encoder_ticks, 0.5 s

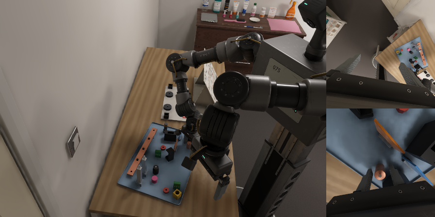R joints 53 47 -116 108 -43 -38 -49, 289 -315 809, 0 0 -100, 17 -99 0, 46. L joints 127 9 -128 70 -74 45 145, 608 176 1339, 0 0 -100, 0 -100 0, 110. Torso joints 924. Base. Camera 929 482 1952, -37 -65 -66, -89 46 5
2657,2578,730,3274,1560,1615,1486,46,3498,2145,592,2848,1202,2559,3701,110,924,0,0,2048

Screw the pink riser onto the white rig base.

2653,2577,730,3268,1566,1616,1481,15,3498,2145,592,2848,1202,2559,3701,110,924,0,0,2048
